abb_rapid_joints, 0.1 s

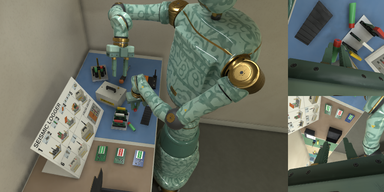R joints 78 43 -65 125 109 -93 14, 399 -72 414, 24 47 -85, -96 1 -26, 38. L joints 44 -6 -86 79 70 -103 21, 308 -109 86, 9 -4 -100, 99 -9 9, 17. Torso joints 517. Base. Camera 596 579 1040, -29 -59 -75, -92 40 5
T_ROB_R: MoveAbsJ [77.7,42.6,-65.3,124.6,109.2,-93.2,14.0], vmax, fine, tool0;
T_ROB_R: g_MoveTo 38.4;
T_ROB_L: MoveAbsJ [44.0,-5.6,-86.5,79.1,69.7,-103.3,20.9], vmax, fine, tool0;
T_ROB_L: g_MoveTo 17.5;
Set_torso [517.0];
Set_base [0.0,0.0,0.0];

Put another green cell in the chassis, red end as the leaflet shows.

T_ROB_R: MoveAbsJ [81.0,36.5,-67.1,122.0,108.8,-94.3,18.4], vmax, fine, tool0;
T_ROB_L: MoveAbsJ [46.7,4.2,-81.8,95.5,73.9,-103.7,21.5], vmax, fine, tool0;
T_ROB_L: g_MoveTo 11.3;
Set_base [0.0,-0.1,0.0];
